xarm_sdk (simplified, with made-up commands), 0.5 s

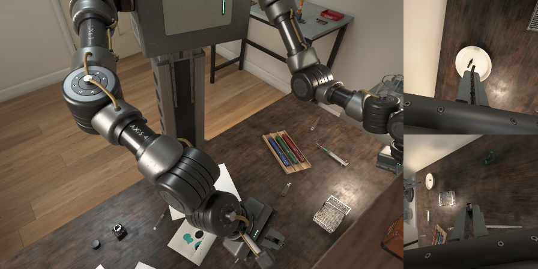R 713 -63 137, 19 65 -73, 41 -73 -54, 9. L 711 348 77, 32 9 -94, -89 -29 -34, 4. Base. Camera 881 -303 707, -65 27 -71, 39 92 0
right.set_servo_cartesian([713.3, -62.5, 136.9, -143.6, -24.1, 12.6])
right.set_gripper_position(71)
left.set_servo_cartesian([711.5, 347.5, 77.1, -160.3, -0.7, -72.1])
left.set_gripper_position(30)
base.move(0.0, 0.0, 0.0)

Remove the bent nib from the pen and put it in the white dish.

right.set_servo_cartesian([713.3, -62.5, 137.1, -143.6, -24.1, 12.6])
right.set_gripper_position(0)
left.set_servo_cartesian([711.2, 347.0, 63.7, -160.1, -0.1, -73.7])
left.set_gripper_position(0)
